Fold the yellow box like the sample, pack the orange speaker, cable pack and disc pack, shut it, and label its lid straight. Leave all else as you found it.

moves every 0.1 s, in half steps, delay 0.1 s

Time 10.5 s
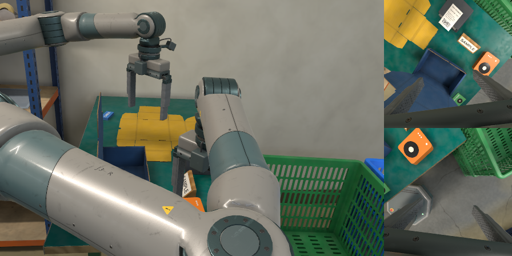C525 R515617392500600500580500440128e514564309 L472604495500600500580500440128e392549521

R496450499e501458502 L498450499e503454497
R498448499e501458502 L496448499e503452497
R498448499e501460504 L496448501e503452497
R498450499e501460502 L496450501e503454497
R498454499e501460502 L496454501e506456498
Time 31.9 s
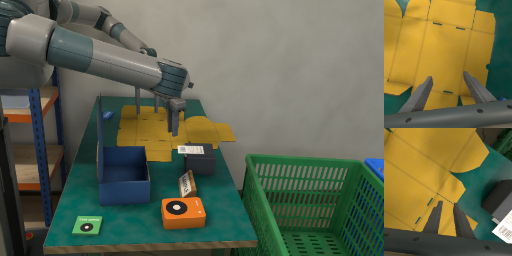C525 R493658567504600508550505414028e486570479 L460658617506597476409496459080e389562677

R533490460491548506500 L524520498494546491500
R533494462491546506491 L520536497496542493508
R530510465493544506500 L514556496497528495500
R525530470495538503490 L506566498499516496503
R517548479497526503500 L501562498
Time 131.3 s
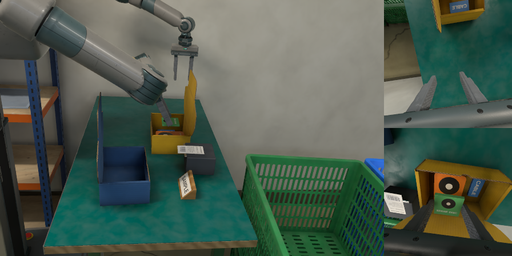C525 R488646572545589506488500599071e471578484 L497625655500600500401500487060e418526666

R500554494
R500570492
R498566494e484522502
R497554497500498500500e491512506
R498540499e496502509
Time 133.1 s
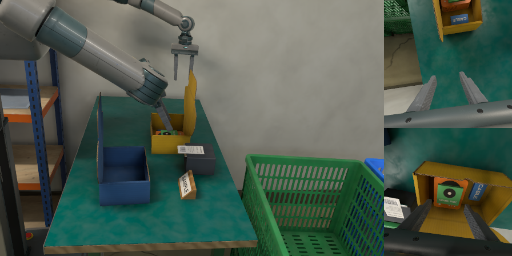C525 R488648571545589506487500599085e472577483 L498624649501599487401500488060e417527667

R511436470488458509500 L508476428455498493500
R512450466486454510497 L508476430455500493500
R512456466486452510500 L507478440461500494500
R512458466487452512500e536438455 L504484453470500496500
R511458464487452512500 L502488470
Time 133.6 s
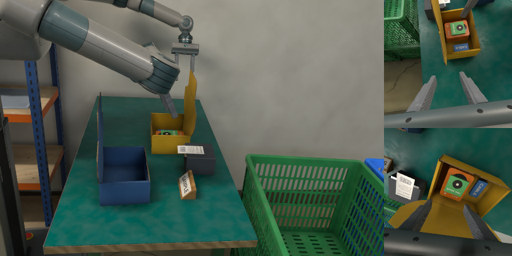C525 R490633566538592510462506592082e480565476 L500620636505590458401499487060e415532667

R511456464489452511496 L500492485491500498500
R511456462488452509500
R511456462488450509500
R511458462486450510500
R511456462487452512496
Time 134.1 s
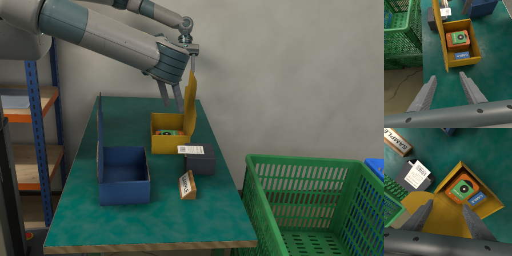C525 R493625559528595513433509574078e486554466 L500619633506587450401499487060e414534667

R511456464487452512500
R511456462487452512497
R511456462486452510500
R510458460486452510500
R512456461488452509500
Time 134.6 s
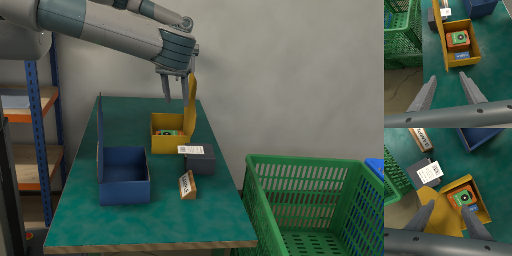C525 R495617552516598511412509546071e489543459 L500619633506587450401499487060e414534667

R512456460489450511496
R512456460487450512500
R512458460486450510500
R514462461486452510500
R522472465488454509496
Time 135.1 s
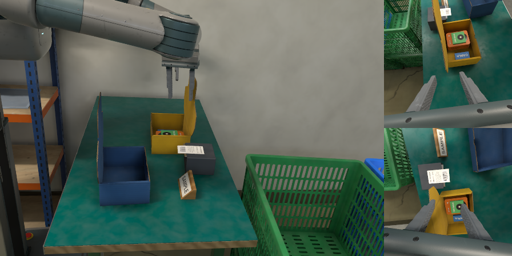C525 R498609544506600506401505513067e491535455 L500619633506587450401499487060e414534667

R542498472490462509500
R564526483493472506500
R570544492
R562546498
R539534500
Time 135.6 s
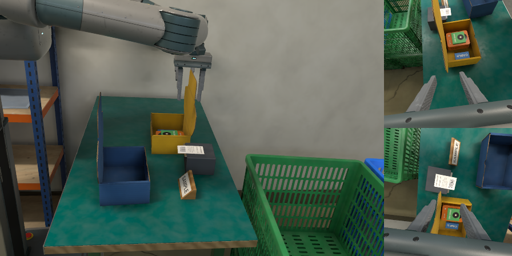C525 R507609540499600500401499488063e491533456 L500619633506587450401500487060e414534667

R519516501499500498497
R506504498
hold
hold
hold
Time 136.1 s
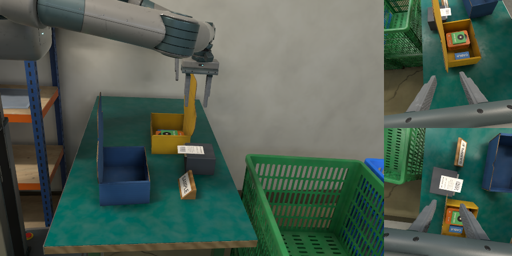C525 R512614540499600500401499487060e491536458 L500619633506587450401500487060e414534667

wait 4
L497496495
hold
L498496494
hold
hold
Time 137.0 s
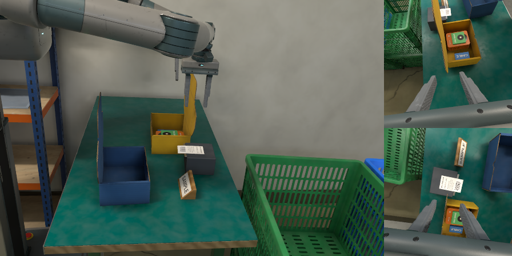C525 R512614540500600500401500487060e491536458 L500619632506587450401499487060e414534667

R498522499500500500494 L500518484500500500495
R497546497 L501540473
R497576497500498500495 L503564458500498500495
R499588496 L506576451500498500495e526538474
R499584496500500500495 L504572453500498500495
R498568499 L502558462500500500495
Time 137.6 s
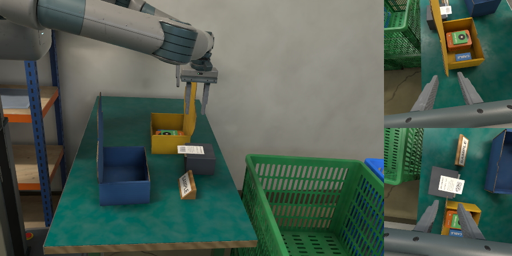C525 R512623540499600500401499487049e490541459 L501627627506587450401499487050e416538665

R498542499500500500496 L500536475500500500495
L499516488502500499495
hold
R497500497500500500495 L499498496500500500495
hold
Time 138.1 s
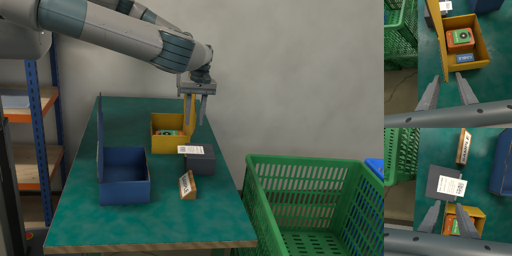C525 R512632540499600500401499487040e489546461 L501635623506587450401499487040e419542663

R499498496500500500495 L497496497500500500495
hold
R499498498502500499495 L498496499501500498495
hold
R497498497 L498498499500500500500
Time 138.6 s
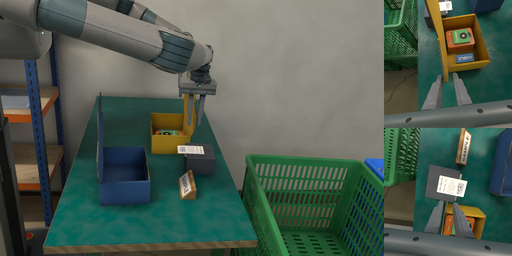C525 R512632540499600500401499487025e489546460 L501635622506587450401499487025e419542663

R497498497500500500500 L497498497
hold
hold
R498498499500500500495 L499496496500500500495
hold
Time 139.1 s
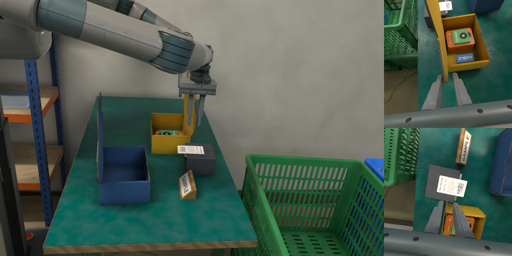C525 R512633540499600500401499487025e489546460 L501635622506587450401499487025e419542663

R497498497500500500495 L499496496500500500495
L498498499500500500495
R499498496500500500495 L498498499500500500495
L498498499500500500495
R499498498500500500497 L498496499500500500496
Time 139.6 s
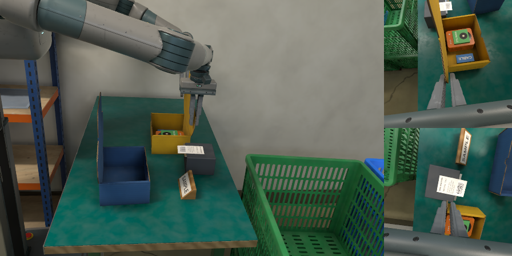C525 R512633540499600500401499487010e488546460 L501635622506586450401499487012e419542663

hold
R498496499500500500497 L499496496502500499497
L499498496
hold
hold
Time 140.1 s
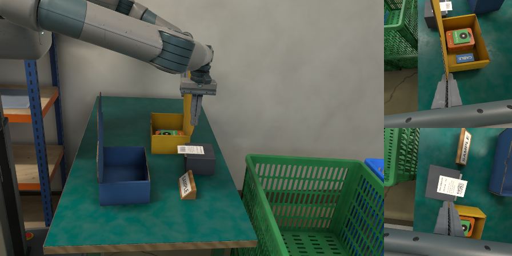C525 R512633540499600500401499487003e488546460 L502635623506586450401499487003e419542663

R491498498501510498500 L491498496501488498500
R485498498501522498504 L484498494501478498504
R479498497501530498500 L480498493501470498500
R477498498501532498500 L479498491499468498500
R479498499502532499500 L481498491499470498500e468486521
R479498499500532500500 L481498491499470498500
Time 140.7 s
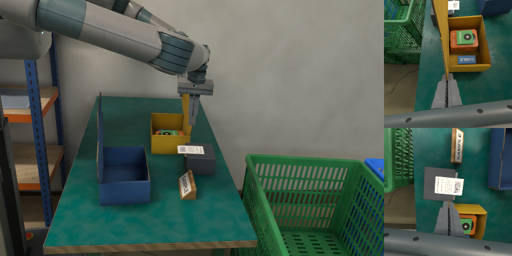C525 R510633540501600500400501500003e488547459 L499635622514587452404501473003e412541667

R480498501500532500500 L481498491499470498500
R480498501500532500500 L482498488499470498500
R480498503500532500500 L482498488498470499500
R480498503500532500500 L482498488498470499500
R480498503502532499500 L482498488500468500500
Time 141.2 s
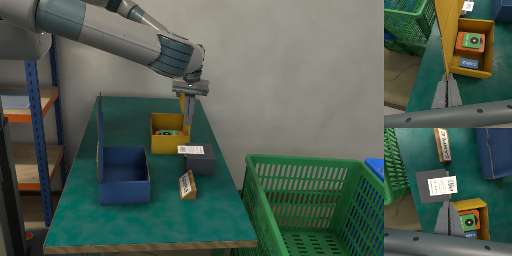C525 R506633540501600500402501522003e488548458 L496635621525586456412502453003e406538671

R481498505502530499500 L484498486499468498500
R483498505502530499500 L484498486499470498500
R483498505502532499500 L484498486499470498500
R481498507502532499500 L484498486498470499500e497488503
R481498507502532499500 L483498484498470499500
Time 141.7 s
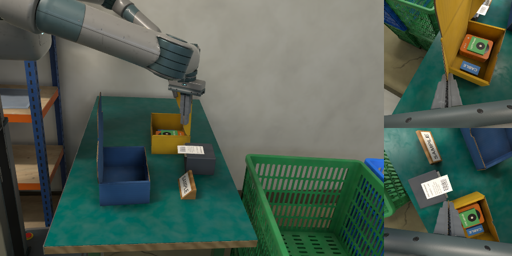C525 R503633541502600500409502542003e488550458 L493635619535586463424503435003e401535674

R481498507502532499500 L485498483498470499500
R483498507502530499500 L485498481498470499500
R484498509500530500500e499500513 L485498481498470499500
R484498509500530500500e498504517 L487500481498470499500
R484498510502532499500e498504515 L487500481498470499500
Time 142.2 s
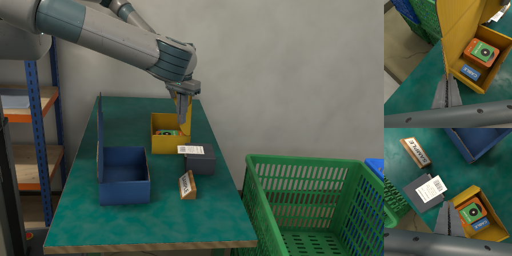C525 R500633543503600501420502560003e487551459 L491635617543585470439503421003e398534675

R484498510501532498500 L489500480498470499500
R484498510502532499500 L489500480498470499500
R486498510502530499500 L490500480498470499500
R486498510502530499500 L490500480498470499500
R486498510501530498500 L490500480498470499500
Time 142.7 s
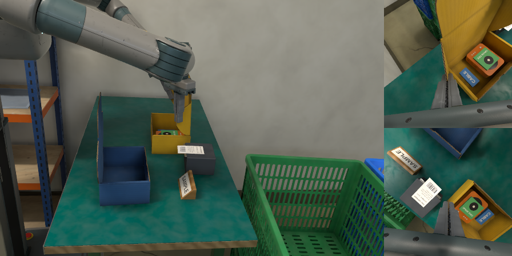C525 R497633545505600501435502576003e487552461 L489635614550584480458503409003e396539675

R487500512503532495500 L490502480499470496500
R485502512502532493500 L489502480498470494500
R485502512504532493500 L488504478498470492500
R485502512504530491500 L488504478497470490500
R485504512506530490500 L490504478497470490500
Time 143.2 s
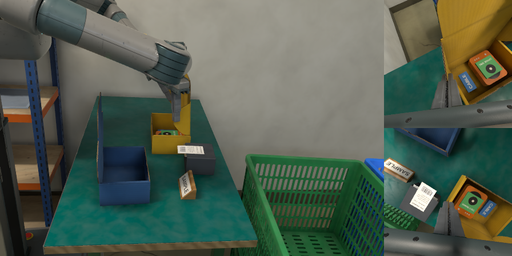C525 R495634548508600501453503588003e486555463 L487636611556583490479503402003e395547673

R485504512506530490500 L490506478497470488500
R485504512506530492500 L490506478497470490500e514542482
R485504512506530492500 L490506478497470490500
R485506514508532490500 L490508478497470488500
R483508513509532485500 L488512478496470485500
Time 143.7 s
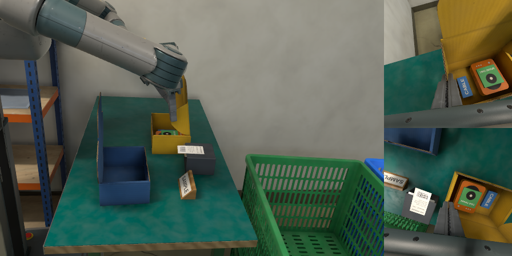C525 R492635551515599502473502596003e484559465 L486637607563578502500502400003e396556670

R482514509509526479500 L487516481498476478500
R479518506507518473500 L484520486499484471500
R477524500508510467500 L480526489501492467500
R477528498507504463500 L477530492505496464500
R476530496506500461500 L478532494506498461500e459560480
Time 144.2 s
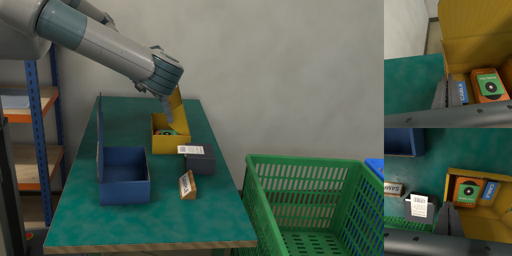C525 R489638553531595504490499599003e482564467 L484640604574566511516499401003e393568666

R478530495506500459500e480534520 L480532495506500461500
R482526496505500465500e485524521 L484528496506500467500
R487520497503500474500e491510521 L488524495506500476500
R493512498502500485500e496502516 L491516496505500486500
hold
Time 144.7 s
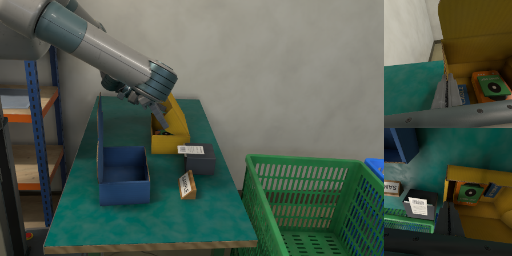C525 R486644553554584507490498599003e479570470 L481646604588545514517497401003e386578662

L495504497
hold
hold
R498496499500500500517
hold
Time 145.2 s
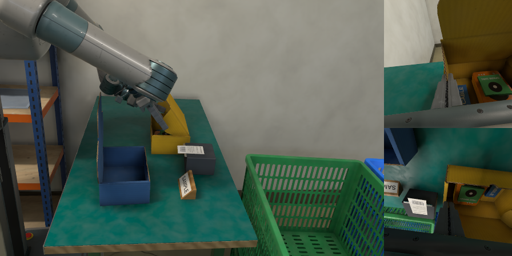C525 R485645553557582507490498599007e478570471 L480646603590542514517497401003e385580661

hold
hold
R486482495e510478508
R465450493e522450521
R451426472e534420520
R454424438e538420488
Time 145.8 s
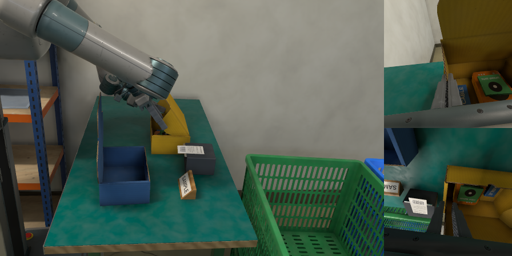C525 R484642553557582508490498599020e480567473 L480647603590542514517498401003e385580661

R471434415496496501500e535430453
R491446411493486504500e531436432
R505450434489474505503e531428436
R512448468486464508500e526420458
R514444496482458509500
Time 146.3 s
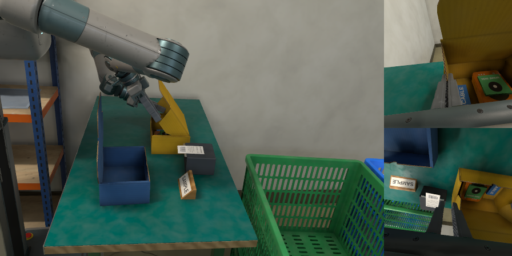C525 R478630540555583509483500599023e486553465 L480647603590542514517498401003e385580661

R514440513480456510500
R512440515479454508504
R512440515479454508500
R512440515480454510500
R513438517480454510500
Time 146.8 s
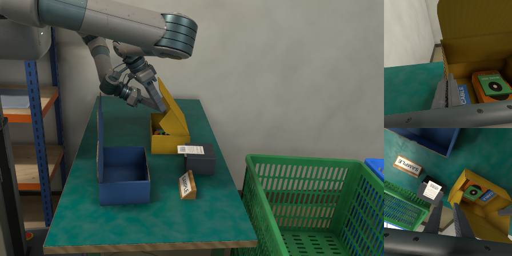C525 R481619541547587513454511588027e491536462 L480647604590542514516498401003e385580661

R513438517482454509503e507410494
R512440515482452509500
R512440515482452509500
R511442518482454509500
R510450522482454509504
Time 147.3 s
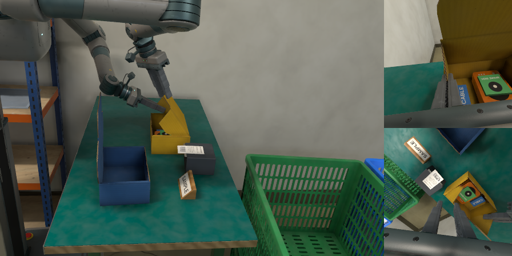C525 R484607545537592515428518567030e492518461 L480647603590542514517498401003e385581661

R508462531480454510500
R508476539480452510500
R507488548480452510500
R506496554482452509503e493482558
R507500556482454509500e492494564
